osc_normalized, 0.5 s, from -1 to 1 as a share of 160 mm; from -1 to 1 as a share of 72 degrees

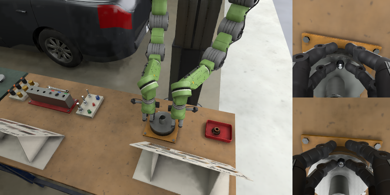R 531 -142 59, 0 0 -100, -100 -10 0, 13, tips 19 -14 146, 18 14 147, -18 14 147, -18 -15 146. L 529 4 61, 0 0 -100, 99 15 0, 11, tips 18 13 147, 18 -14 147, -18 -15 146, -18 15 147. Base. Camera 1067 32 885, -61 -21 -76, -28 96 -4

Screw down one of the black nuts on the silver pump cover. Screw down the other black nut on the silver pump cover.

[0.005, 0.002, 0.006, 0.000, -0.004, 0.021, 1.00, 0.000, 0.092, -0.044, 0.000, -0.136, -0.069, 0.000, -0.133, -0.071, 0.000, 0.137, -0.065, -0.038, -0.016, -0.004, 0.001, -0.001, 0.293, 1.00, 0.000, -0.082, -0.040, 0.000, 0.121, -0.059, 0.000, 0.113, -0.049, 0.000, -0.115, -0.055, 0.000, 0.000, 0.000]
